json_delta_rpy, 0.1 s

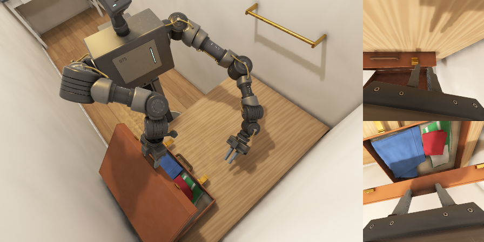R 559 -169 1152, 8 -40 -91, 98 20 0, 60. L 673 160 893, 27 -81 -52, 96 17 23, 19. Base. Camera 902 -93 1927, -48 14 -87, 49 86 -14

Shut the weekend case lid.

{"right": {"position": {"x": -1.0, "y": 4.9, "z": -4.6}, "rotation": {"roll": 0.2, "pitch": 0.0, "yaw": -0.2}, "grip": 0.49}}
